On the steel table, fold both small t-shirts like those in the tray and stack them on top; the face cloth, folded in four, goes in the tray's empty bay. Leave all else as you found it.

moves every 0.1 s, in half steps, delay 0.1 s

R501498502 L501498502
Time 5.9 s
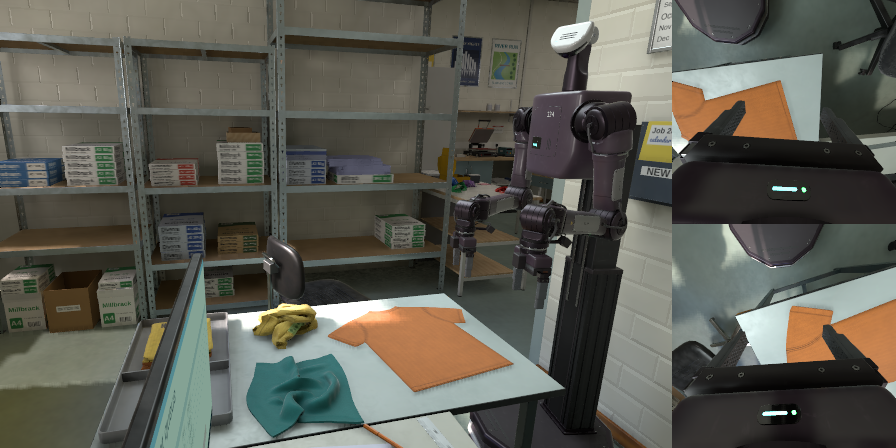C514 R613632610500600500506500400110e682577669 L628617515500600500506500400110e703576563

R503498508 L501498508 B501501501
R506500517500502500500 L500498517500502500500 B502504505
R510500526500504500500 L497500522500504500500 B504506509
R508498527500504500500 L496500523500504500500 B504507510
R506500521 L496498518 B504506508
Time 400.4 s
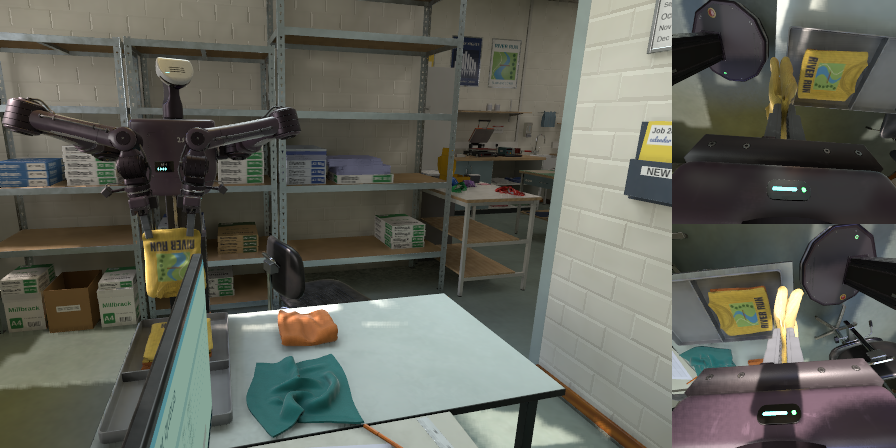C514 R358593567513599504474500597007e277505567 L386593574487599497525501403007e456507613

R504498492 L504498492
R507500485497500499500 L507500485497500499500
R510502475496500499500 L510502475496500499500
R513502465496500499500 L515502465493500498500
R516502456493500498500 L519502457493500498500
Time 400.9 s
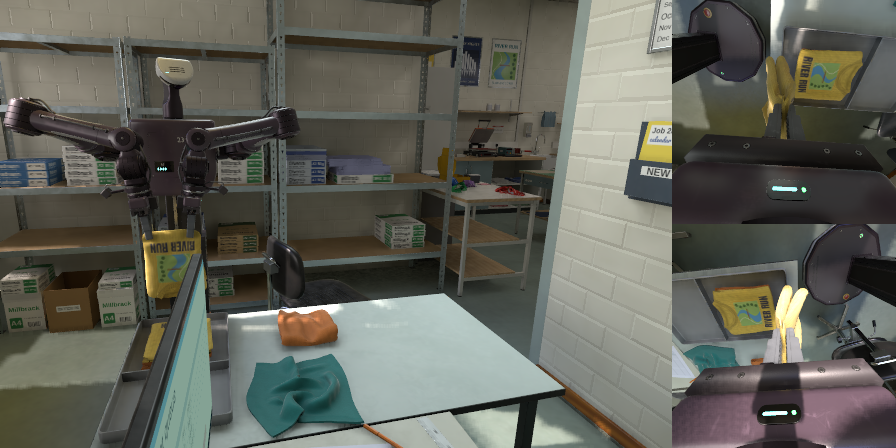C514 R359594563514599502475501597007e279505567 L387594570487599496525499403007e456507613

R520504448492500496500 L521504448493498498500
R523506441490500497500 L523506441493498498500
R524506438491500499500e532500495 L522506439490500497500e487500488
R525506440491500499500e532500495 L522506439490500497500e484498486
R521506441490500497500e528506494 L523506441490500497500
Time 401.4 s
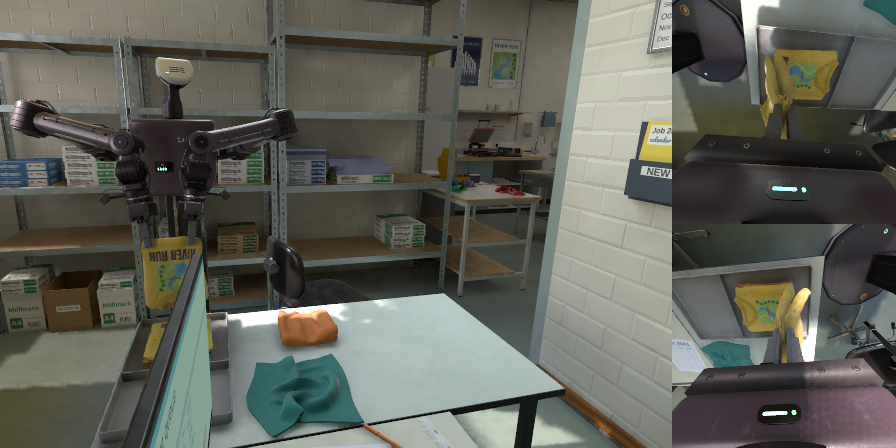C514 R366596546515599495475509596007e286506565 L393596553489599488525491404007e453508610

R522508443490500497500e528508494 L522508443490500497500
R520510444490500497500e532508495 L520508444489500498500
R520510444490500497500 L521510446490500497500
R521510446490500497500 L521510446490498497500
R520512448490500497500 L521510446490498497500
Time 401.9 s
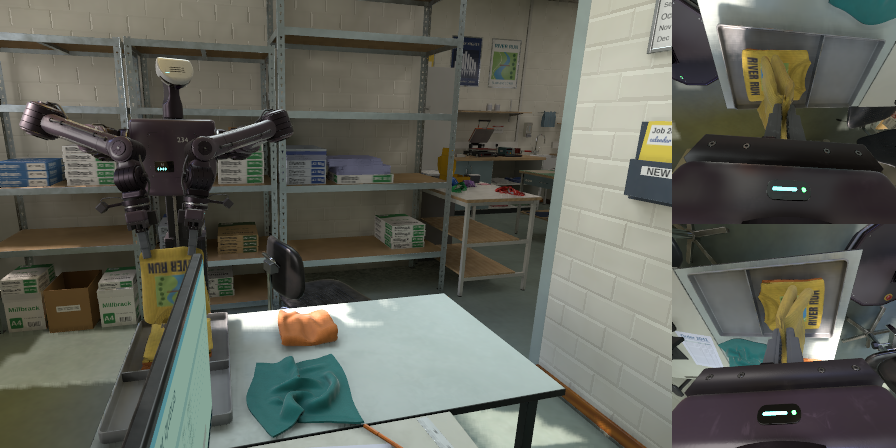C514 R372599529518598487475517595006e294508564 L399599536491598480525483405007e449510606

R518512449490500497500 L520512448491500499500
R518512449490500497500 L518514451491500499500
R518514451490498497500 L518514451490500497500
R516516451490500497500 L518516451490500497500
R515516454490500497500 L515516452489500498500
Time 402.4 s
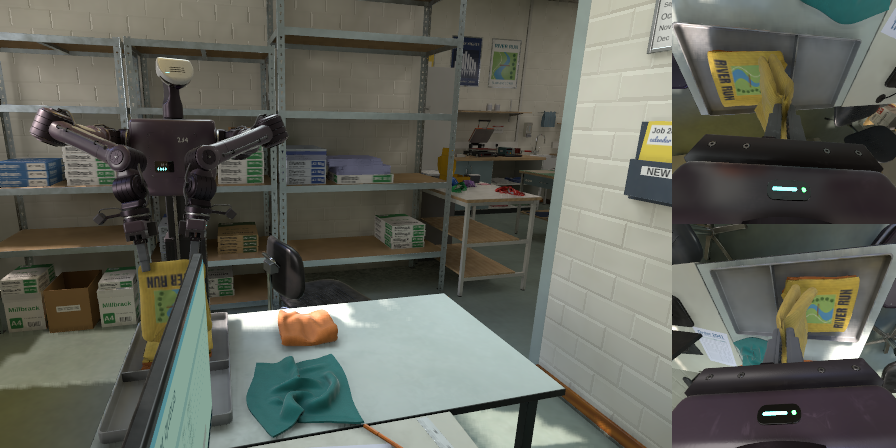C514 R377603514520596479475525594006e301513563 L405603521493596473524475406007e445514602

R513516455490500497500 L516516456490500497500
R514516461491500499500 L514514463492500496500e474516482
R510514469493500498500 L511514471493498498500e477512485
R506510476495500498500 L508510476493498498500
R505506483495500498500 L507508483
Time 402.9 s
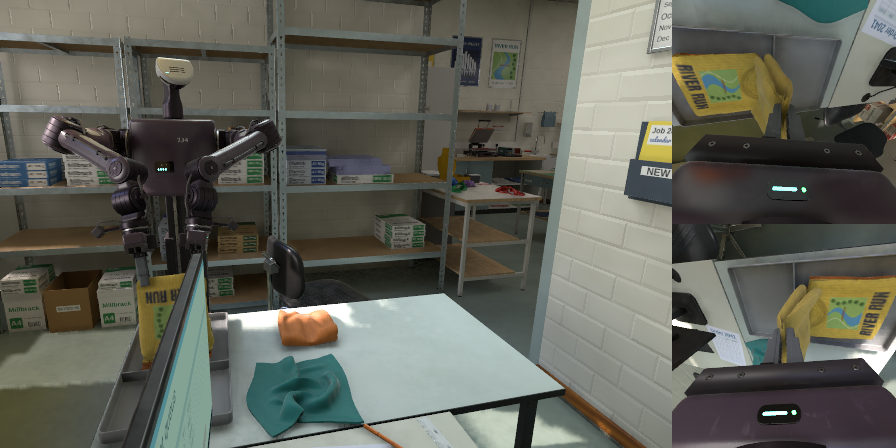C514 R381608502521594473476532592006e308518562 L408608510495594466524468408007e440518599

R503504490 L503504490496500499500
R501502496 L502502495
R500500500498500501500
L499498503
hold
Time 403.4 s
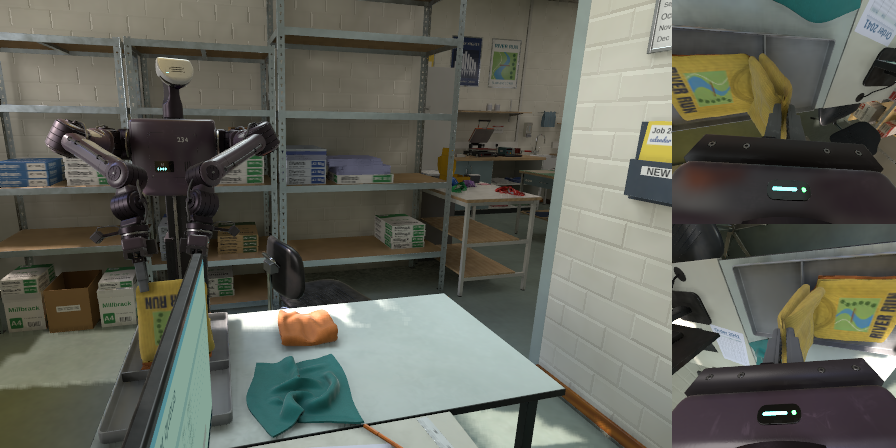C514 R382609500522593471476534591006e309519563 L409609507495593464524466409007e440519598

hold
hold
hold
R496498501
hold
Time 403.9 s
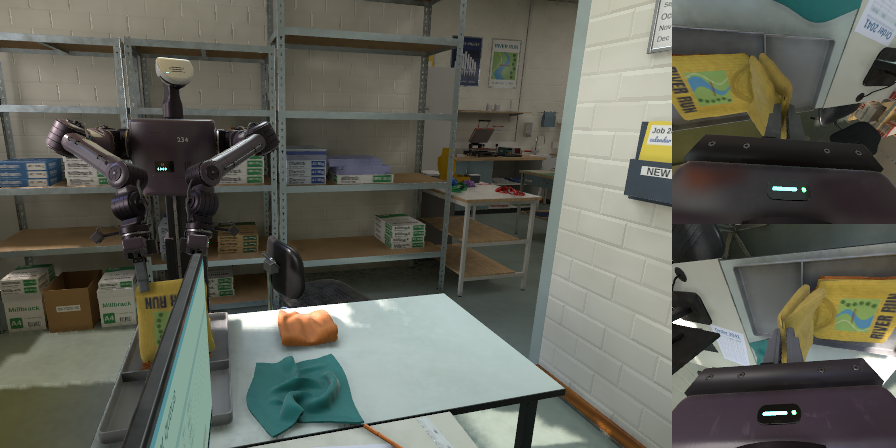C514 R382609500522593471476534591006e309519562 L409609507495593464524466409007e440519598

R497498503 L497498503
hold
hold
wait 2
R498500501 L501498502
R497502499 L500502500
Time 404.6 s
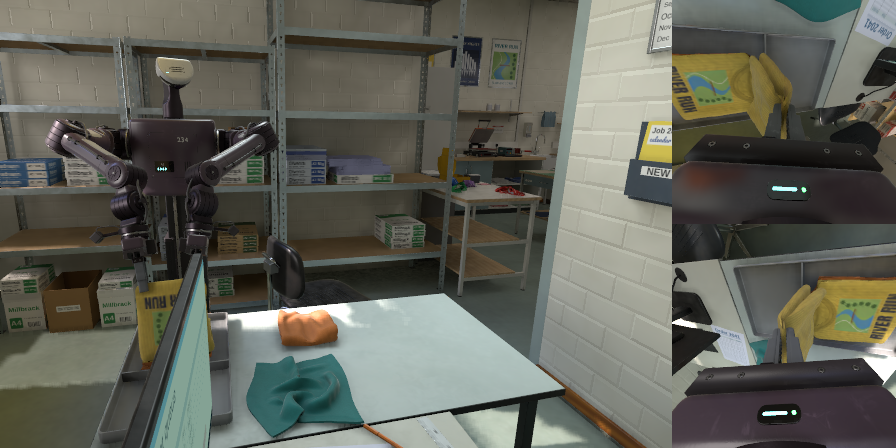C514 R381609499522593471476534591006e309519562 L409609507495593464524466409007e440519598

R499506498 L499506498
R499510496 L501508496
R499512496 L501510496
R497512497497500499500 L499514498
R495510504496500499500e503502501 L497512503496500499500
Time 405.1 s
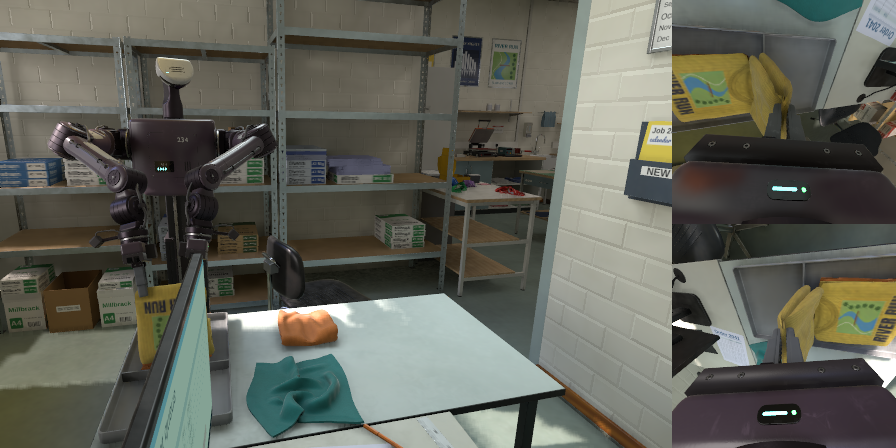C514 R382612498522593471476534591006e310521562 L409612505495593464524466409007e438521597

R493506515493500498500 L495506515492500496500
R490500536490500497500 L490500536490500495500
R482498556488500496500 L484498555486500497500
R480498563485500495500 L480498563487500498500e542492527
R482502562486500497500 L482500562486500497500e532492523
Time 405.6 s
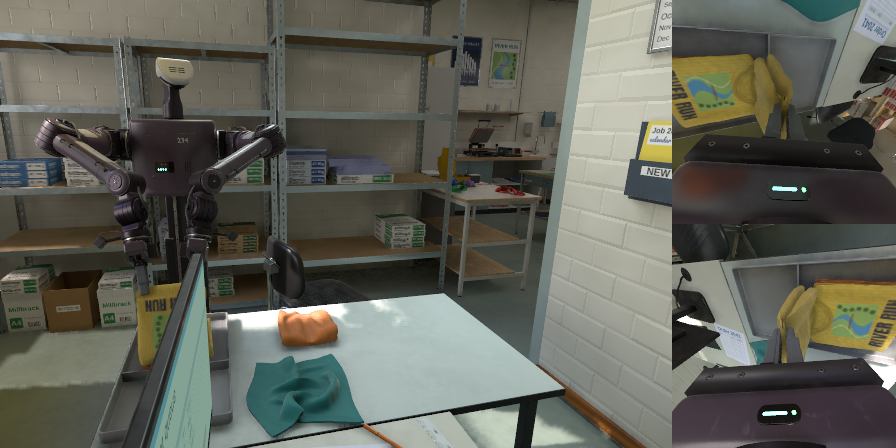C514 R379613506524590463477542588006e302519562 L407614514497590456523457413007e445520601

R483508553486500497500 L483508553488500496500
R485514546488500496500 L485516548489500498500
R485518542489500498500 L488518543489500498500
R485520542489500498500 L488520543488500496500
R488522543488500496500e493512498 L488522543488500496500
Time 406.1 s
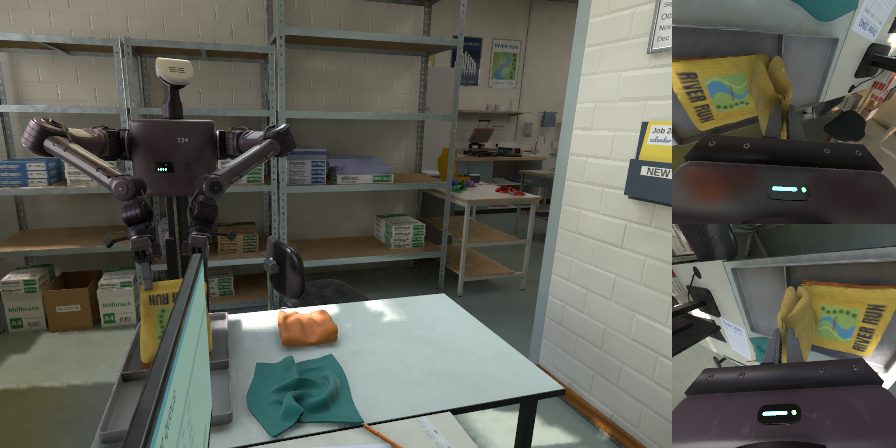C514 R375617520526584452479553582006e293518562 L403617527500584445522447418007e453520607

R486524543486500497500e499512498 L486524543486500497500
R487524541486500497500e500512500 L487524541486500497500
R488524536488500496500e497520499 L490524536488500496500
R491520529490500497500e489532500 L491520529490500497500
R491518522493500498500e486536497 L494516524493500498500e505520502
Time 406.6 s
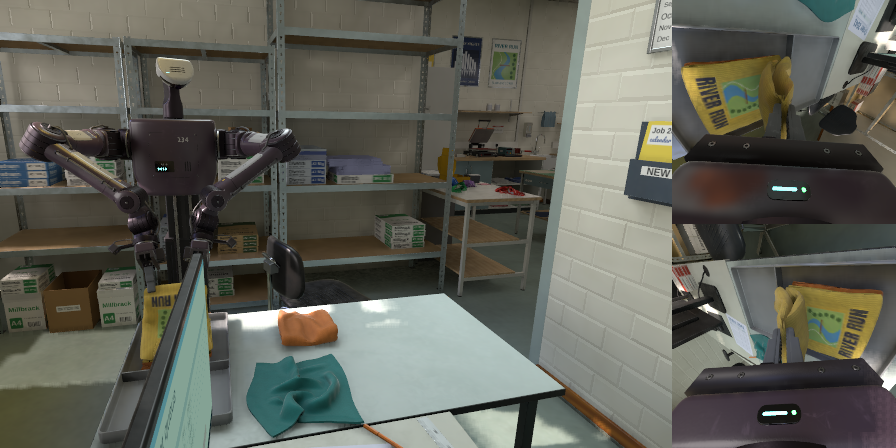C514 R372624531529577443481563575006e291522561 L400624538502577436520437425007e456525609

R493512515496500499500e491524499 L495510515495500498500e504524505
R497506510497500499500 L495508510e506524504
R499500504497500499500
hold
hold
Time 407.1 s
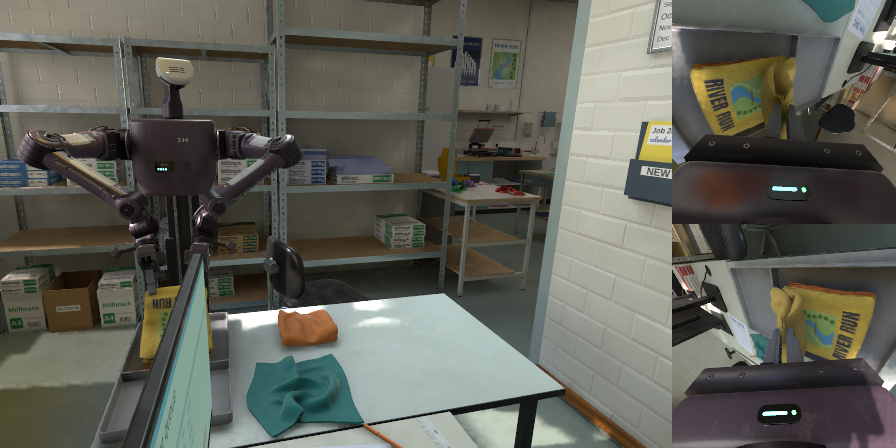C514 R371626533530575440481566573006e289527561 L399626540503575434519435427007e457529610

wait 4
R500498500
hold
hold
hold
R498502507498500501500 L498502507497500499500
R496508512496500499500 L496506512496500499500
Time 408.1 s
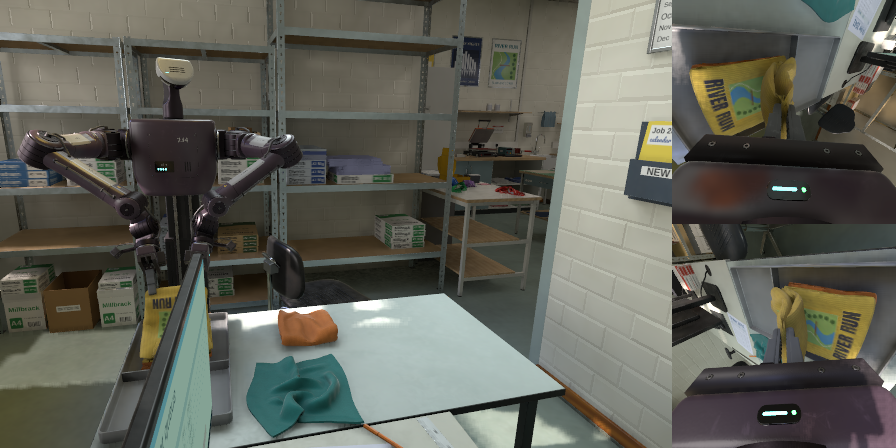C514 R371626533530575440481566573006e289527561 L399626540503575434519434427007e457529610

R494516519493500498500 L494514519493500498500
R492522526490500497500e500526500 L492522524490500497500
R490532531488500496500e496536501 L489532529489500498500e494528496
R488536532486500497500 L488536532486500497500e497536499
R490538531486500497500 L490540531486502497500e490536495
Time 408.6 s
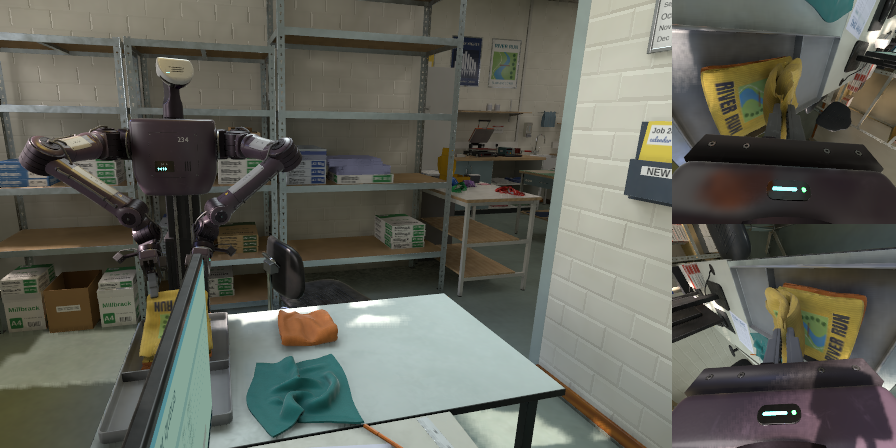C514 R370632538531570435482571568006e289533562 L397632545504570429518429432007e457533610

R491540529488500496500 L492540531486500497500e477530485
R492542526486500497500 L493540528486500497500e466528476
R492542524486500497500e551526505 L492542524486500497500e458534473
R493540522488500496500e531538508 L492540520486500497500e467546486
R496536518490498495500e495560510 L493534515489500498500e484564508
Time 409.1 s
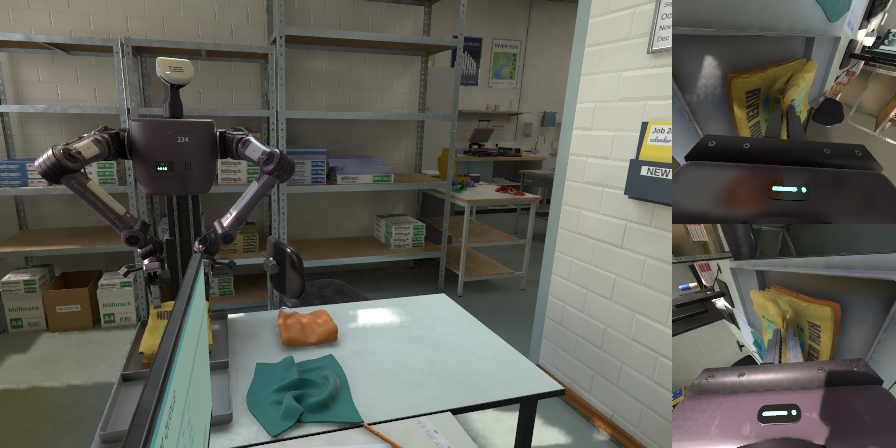C514 R368645546533559427485580558006e302541562 L395645553507560420515420442007e448545605

R495532515490500497500e472576517 L495532515490500497500e492566518
R491528512490500497500e471576521 L496528512490500497500e487560517
R496520508e483556519 L496520508491500499500e488544513
R497512503495500498500e494532513 L498512505494500500500e493526509
R500506500e498516507 Le498512505
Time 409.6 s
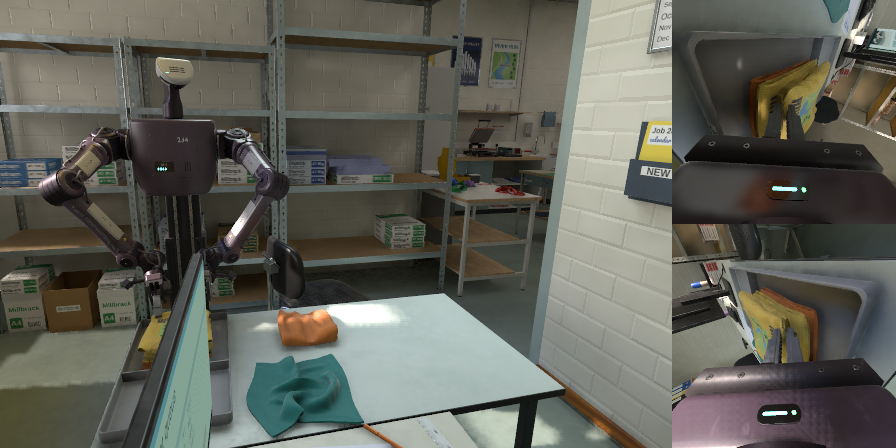C514 R367652549534554423486584553006e297556566 L394652556508553416514416448007e446558608

R501502502
hold
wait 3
L501500502
hold
hold
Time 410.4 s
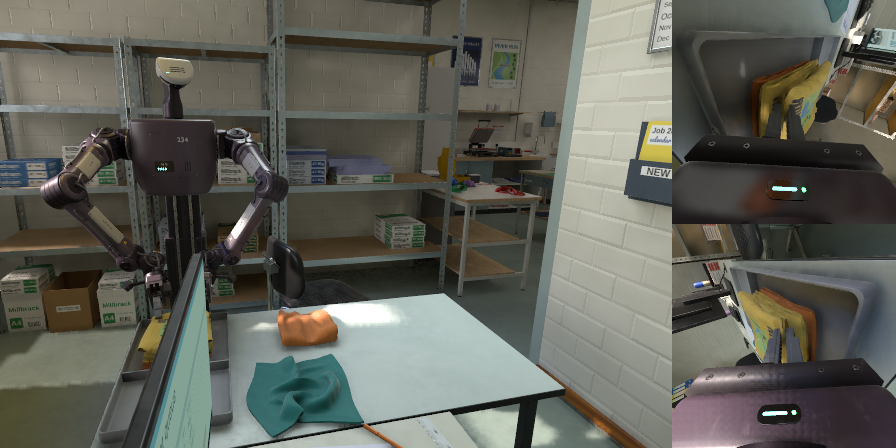C514 R367653549535553422487585551006e297558567 L394653556508553415514415449007e445559609

R499498503500500500518 L500500500500500500518
hold
R498500501
hold
hold
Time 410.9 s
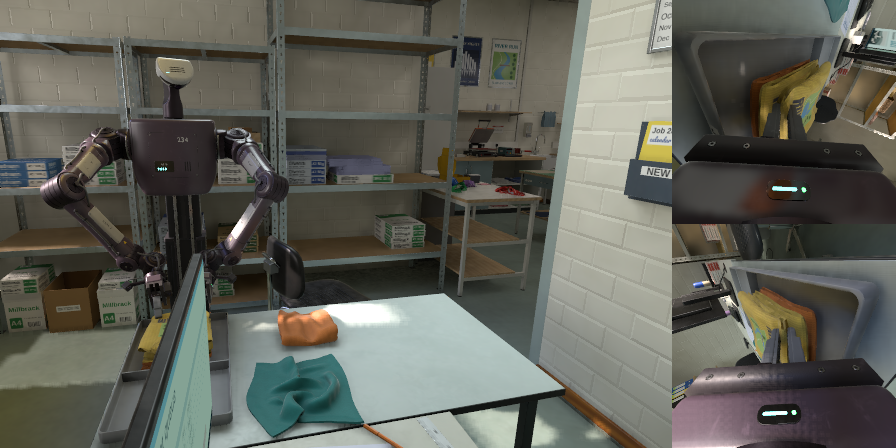C514 R367653549535553422487585552016e297558567 L395653556508552415514415449017e445559609

L498504505
hold
hold
hold
Re485514505
R501500502e469530513
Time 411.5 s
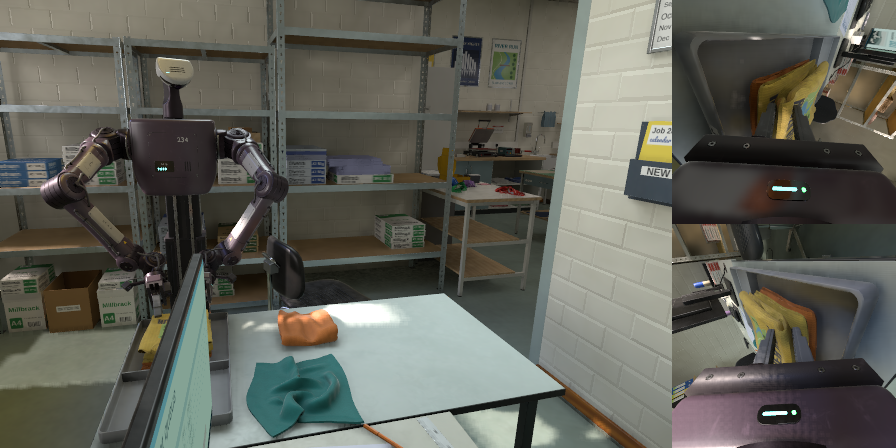C514 R367653549535553422487585551024e297558567 L395653556508552415514415449024e445559609

Re461538521
Re458542526
Re457544528
Re457544533
Re458542537
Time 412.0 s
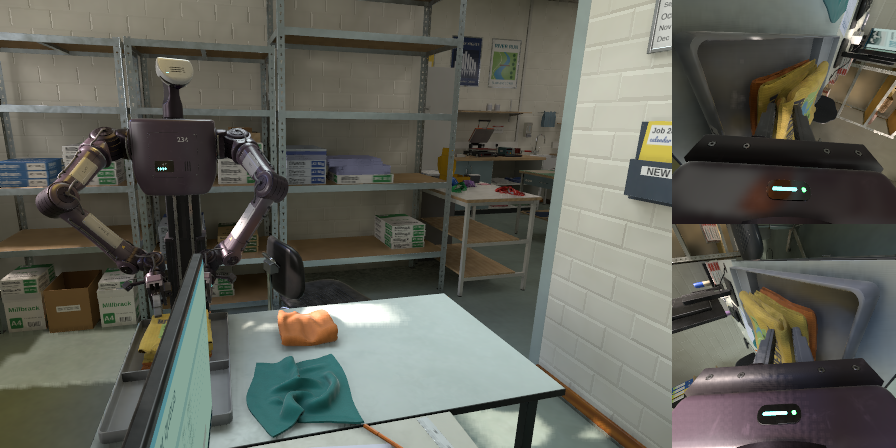C514 R367653549534553422487585552024e285569574 L395653556508552415514415449024e445559609

Re461542540
Re463542543
Re465540545
Re468538548
Re472536551
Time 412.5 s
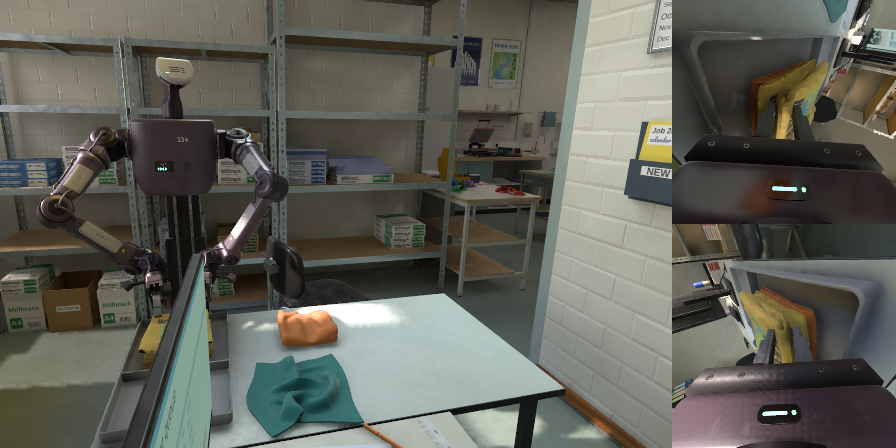C514 R367653549535553422487585551024e276580586 L395653556508552415514415449024e445559609

Re477536553
Re479534554
Re482532556
Re487530558
Re490528559
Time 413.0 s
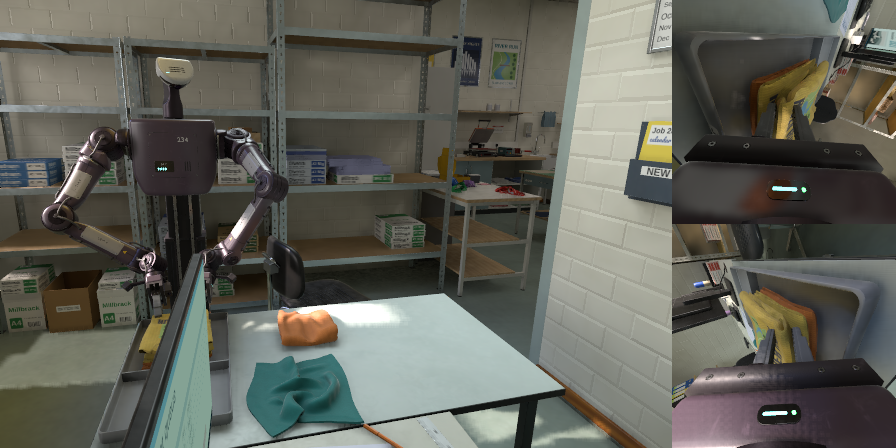C514 R367653549535552422487585551024e271589602 L395653556508552415514415449025e445559609

R497498503e493518541
R496498506 L498500507e505508509
R496498508 L498500511e509512512
R496498512 L497500516e506510511
R492496518 L499498520e505508509
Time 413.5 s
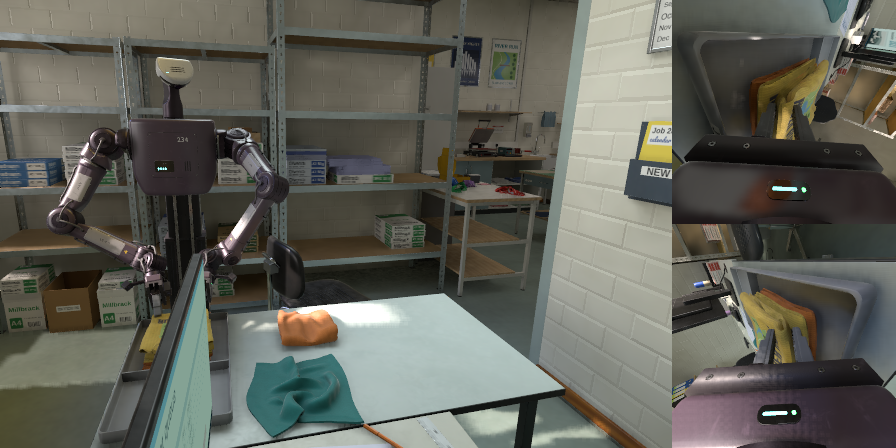C514 R366653550535552422487585551024e270592607 L394653557508552415514415449024e446560610

R490492520 L498494524e505506507
R490488520 L496490525e505508509
R492486520 L496486525e507508512
R492482520 L497482522e509506512
R493478517 L498478518e510502509
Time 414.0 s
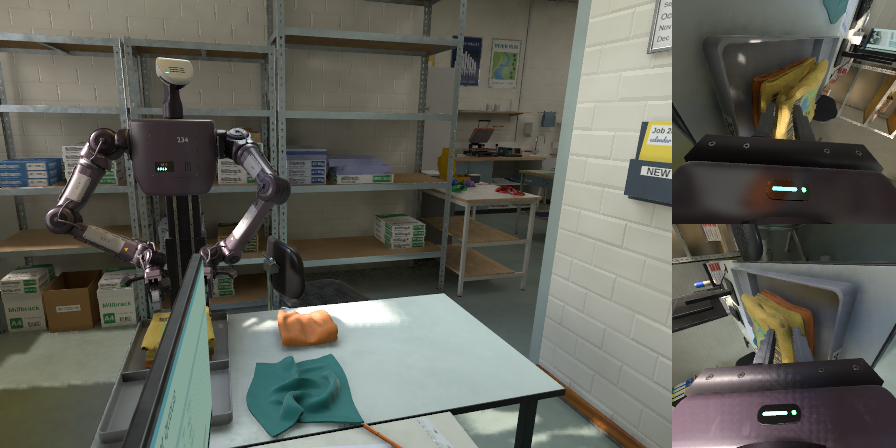C514 R364651555535553422487585552024e267591608 L394651562508553415514415448025e447562612

R495474510503500501500 L498474511503500501500e523496517
R499470504508500504500 L498470505507500502500e536486523
R502464499510500503500 L500466500511502502500e546474528
R504460499512500504500 L499460496512502504500
R505456496514502503500 L498456494514502503500
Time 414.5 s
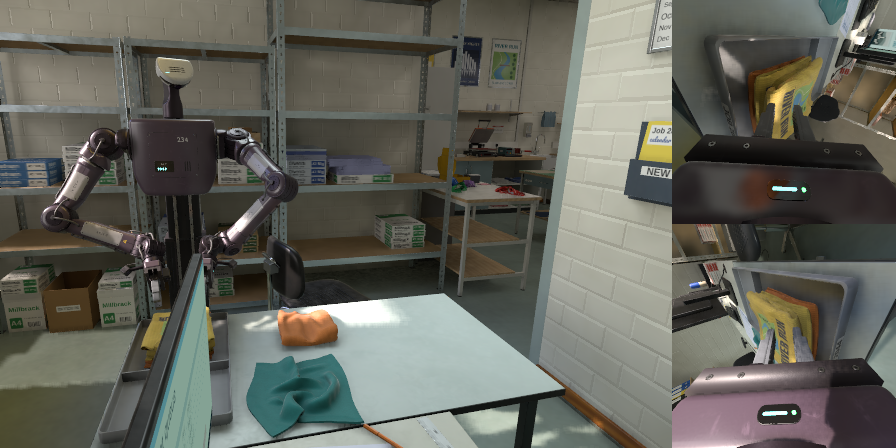C514 R363643557534557425485582556024e264589607 L394643565507557418514418444025e455559616

R506454494516502503500 L497454491514502503500
R506456487516504503500 L501456485515502505500
R507458478514504503500 L506458476517504505500
R509460473515504505500 L513462470516506503500
R512460468517504505500 L517464464516506503500e510510526
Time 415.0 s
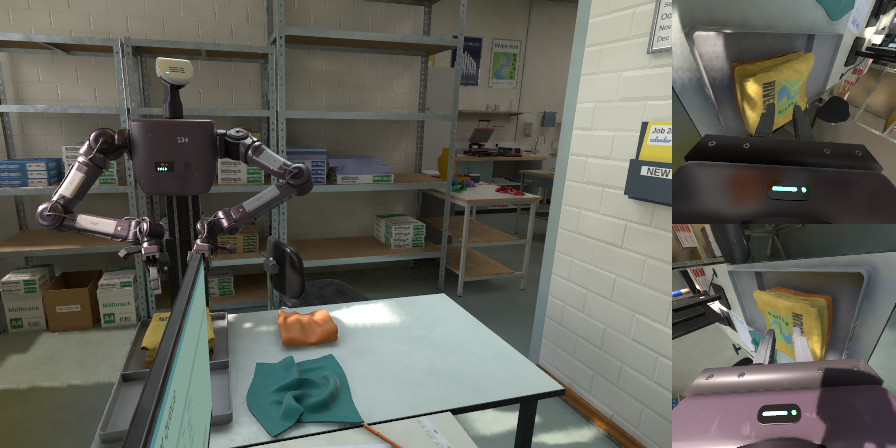C514 R365630552529569434484571568024e264588606 L394630559502569428516429432025e468557635

R510462464516504503500 L518464462517506505500e496506499
R507464466518506502500 L515462460518506504500
R504466469520508503500 L512464462522508503500
R499466475524508506500 L508466463526508501500
R499470479525510506500 L503470467528508501500
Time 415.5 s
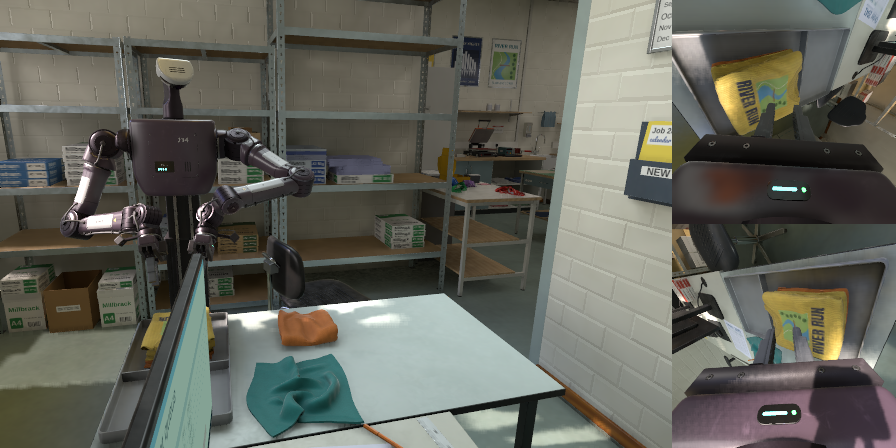C514 R368620543523581447487557581024e283600618 L398620548495581441514442419025e465557629

R499474485527512505500 L501474472529510502500
R497476491527512505500 L499478479530510502500e471472443
R497482497527512505500 L498484488530512500500e471460443
R498492505527514503500 L497490497527514499500e473460450
R495498515526516501500 L496498506526514497500e475460456
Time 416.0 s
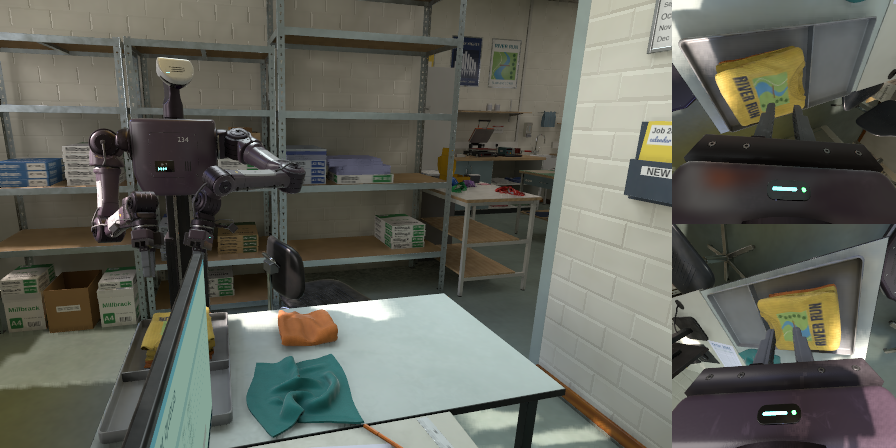C514 R367615540515594468494533594024e304600617 L399615541490594467505467406025e458549615

R492504524524518502500 L492504513526516495500e472460457
R490508531522518503500 L489508517524516496500e469468462
R490512536522516501500 L488510519519514495500e471472468
R490514538519514500500 L488512519518512496500e473474472
R490514538515512501500 L490514520516512496500e474482475
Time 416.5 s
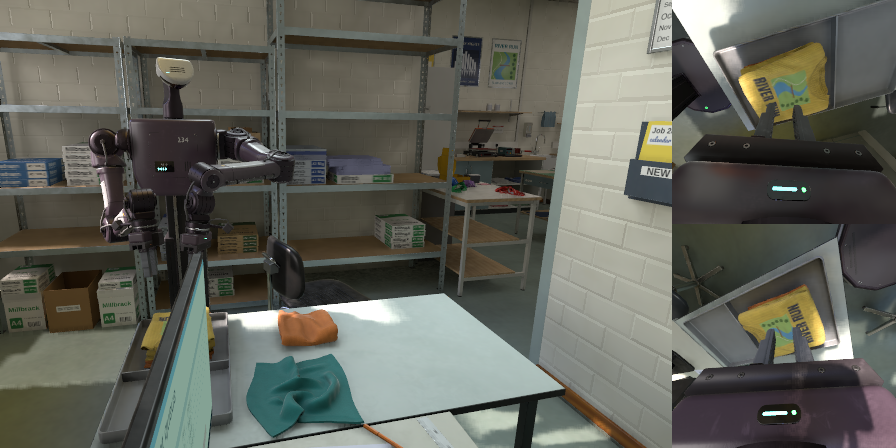C514 R366617547511599488510511599024e309600619 L397617545491599489490489401025e451540605

R491512533513510500500 L492512520514510497500e479488482
R493510528511508500500 L493510517510508498500e482492485
R495508521506506500500 L492508513508506497500e486490490
R497506514504502501500 L495506508e488490490
R497502510 L496502506502502499500e494492496
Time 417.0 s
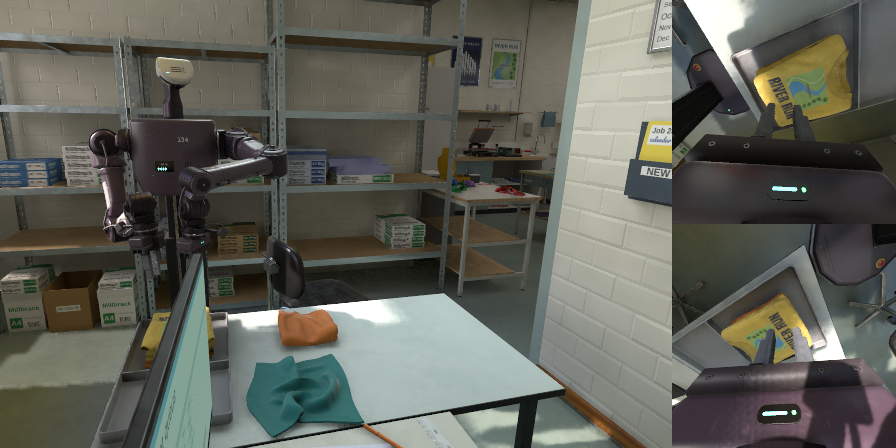C514 R364620554510599497518501598024e308601623 L395620549493600500483499402025e447538603

R498500505 L498500505
hold
hold
hold
B504503506
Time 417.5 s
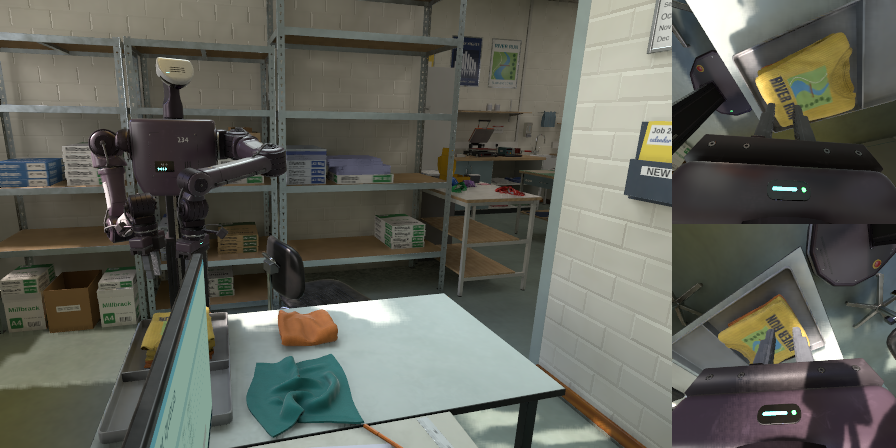C514 R364621555510599498517500598024e308601623 L395621549493600501482500402025e447536602

B512508517
B521514530
B529520541
B535526551
B540529558
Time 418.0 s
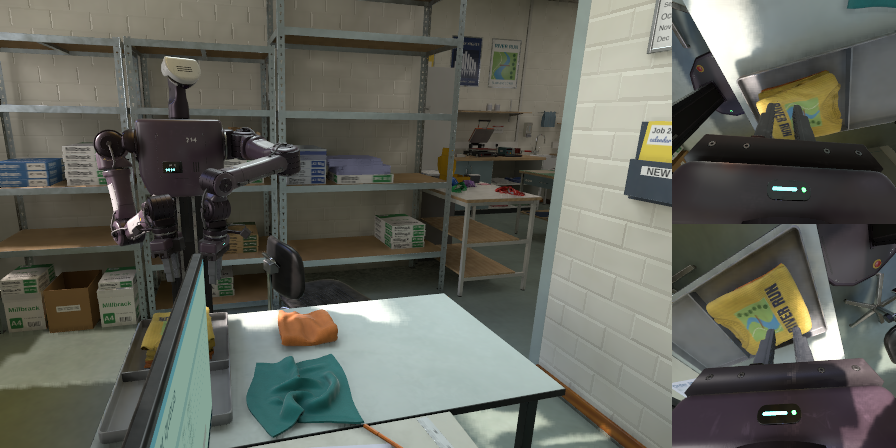C514 R385621549510599499507500600024e320601613 L416621547493600501492500400025e459537604

R502496506500502500500 B542531561
B543532562
R498498505500500500500 B541531561
B538528557
B534525550
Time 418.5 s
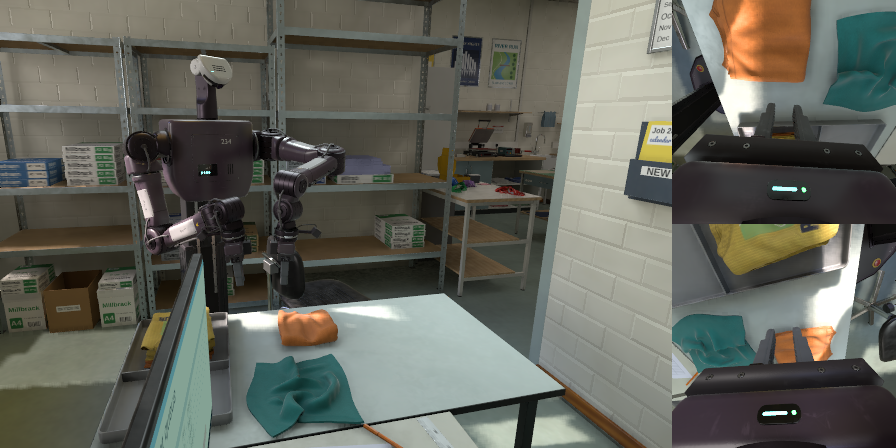C514 R436621545510599502484500599024e357601592 L466621550493600499516500401025e494536615

R494498502 B528520541
B520514530
B512508517
hold
hold
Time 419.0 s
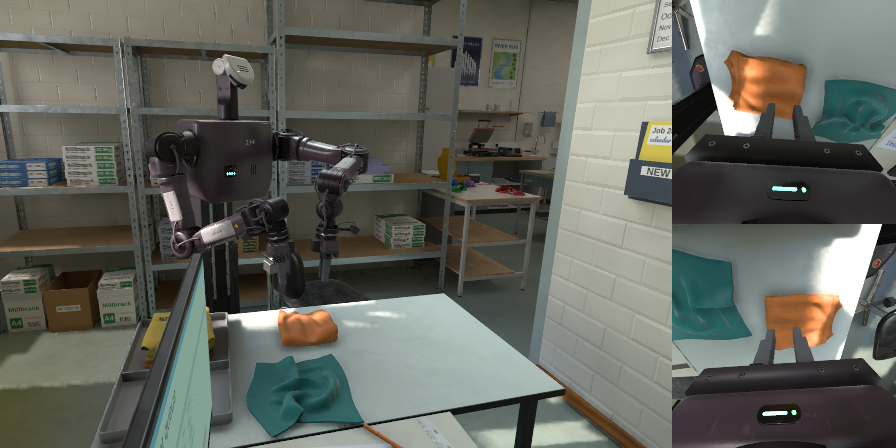C514 R461621548509600503472500596024e380601584 L491621556493600498527500404025e514536626

hold
hold
hold
hold
hold
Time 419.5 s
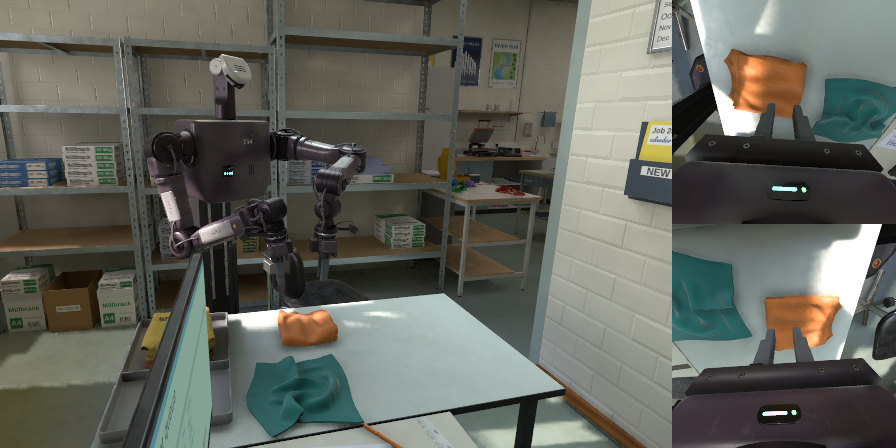C514 R460621547510599503473500596024e380601584 L490621556493600498527500404025e513536626

hold
hold
hold
R499508496496500495522 L501508497500500500521
R499518492490500491500 L504520494502500499500e490500484
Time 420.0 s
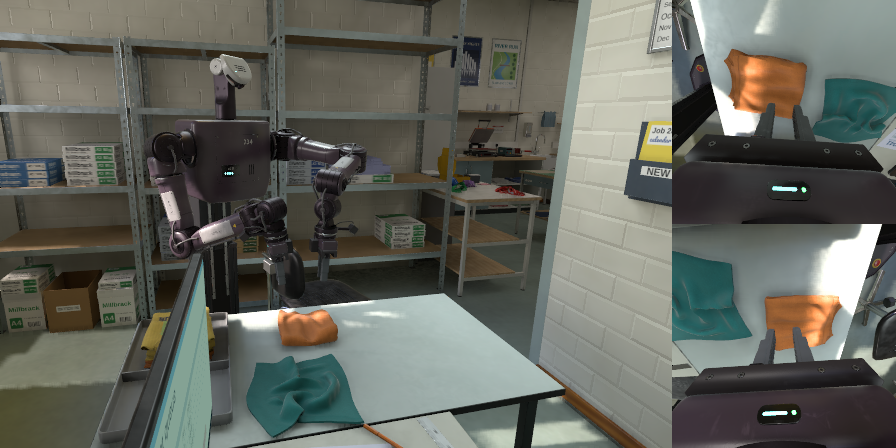C514 R460621547511599502473502596024e379601584 L490622555493600498527500404025e513537626

R495532487484500485500 L507534489504502501500e483492470
R493542481480498480500 L510544481e478488463
R492546477478498476500 L512548481503502501500e474504458
R494544479478500474500 L514548480504502501500
R494544479477500477500 L513552483504502501500
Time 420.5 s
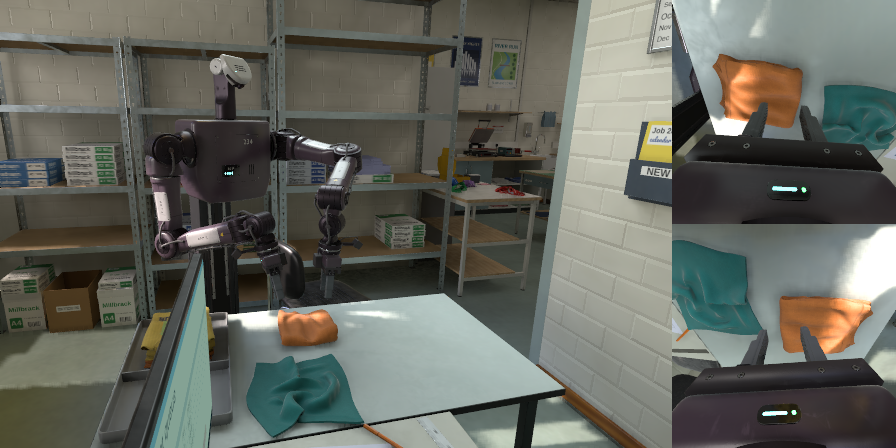C514 R459631542527595486474522594046e367603587 L493632551492600502526504403046e509536619

R495542481477498478500 L513548483503502501500
R497532486482498481500 L510536488503502501500
R497520492489500487500 L506522494
R497510497494500494500 L501510497
hold
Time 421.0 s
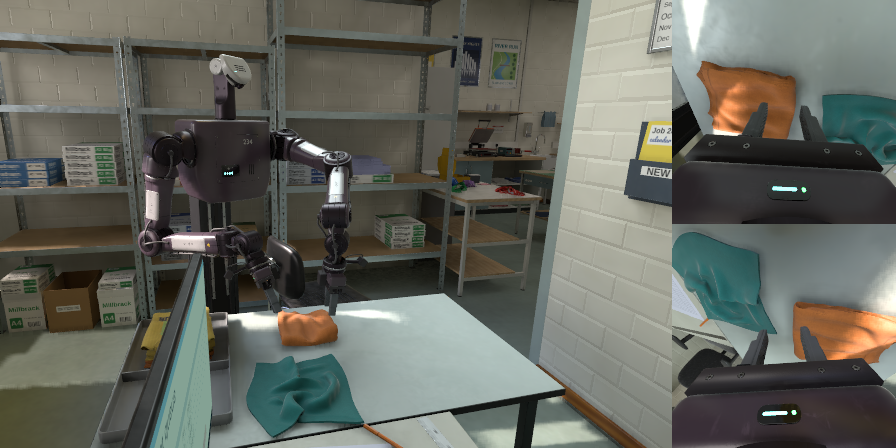C514 R458641538542586471478541589046e352602590 L496643547491600505524507403046e500542611

hold
hold
R501498502e503500490
Re493498469
Re487496452
Re487492447 L499498503
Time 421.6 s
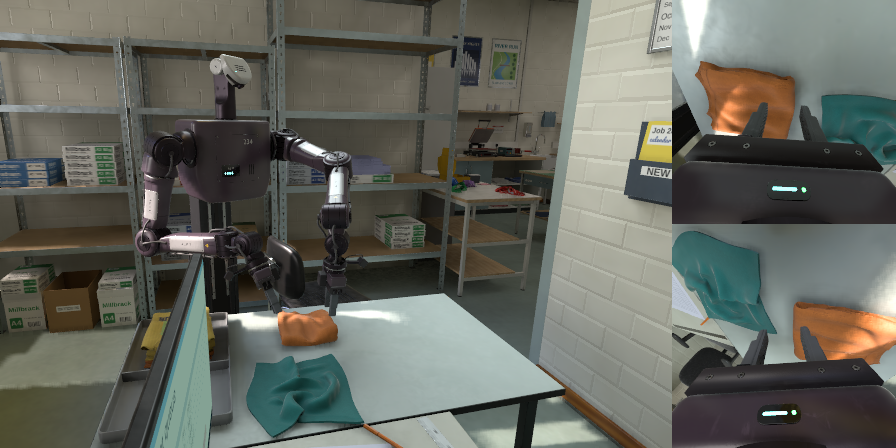C514 R459641538542586471478541589046e350601583 L496643547491600505524507403046e501542611

Re489490447
Re494488447
Re498486448
Re501484444
Re502482442
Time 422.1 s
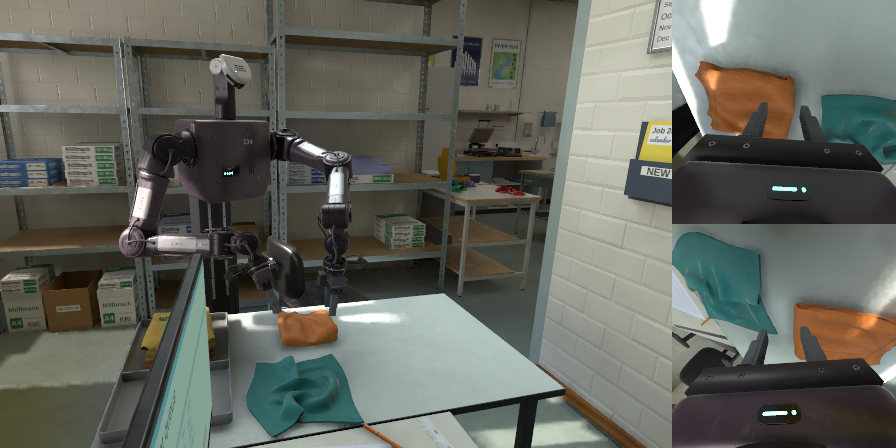C514 R459641538542586471478541588046e346597567 L496643547491600505524507403046e501542611

Re507478442
Re510474439
Re512470438
Re514466440
Re518462438
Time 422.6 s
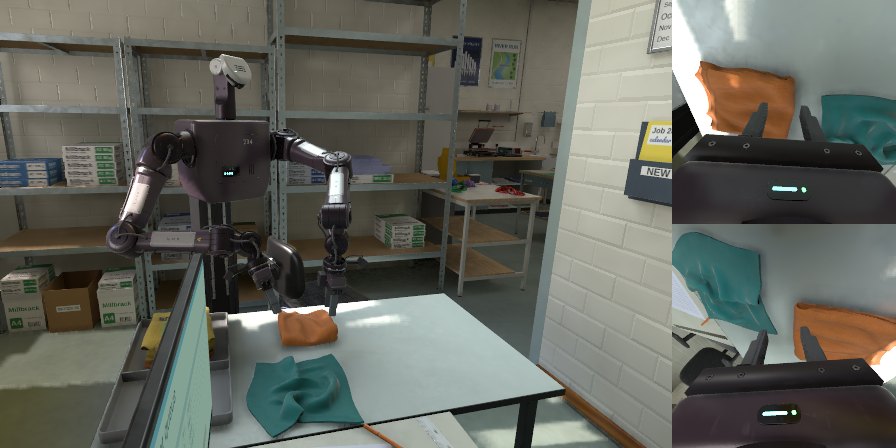C514 R459641538542586471478541588046e348589549 L496643547492600505524507403046e501542611

Re521460439
Re524456442
Re527452446
Re528450449
Re530448453
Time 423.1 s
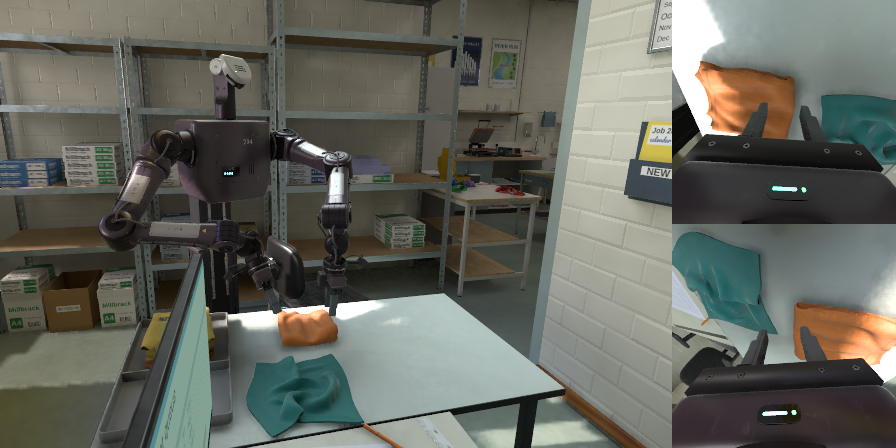C514 R459641538542586471478541589046e353575533 L496643547492600505524507403046e501542611

Re533446456
R499498504e536444459
Re538444463
Re536448470
hold
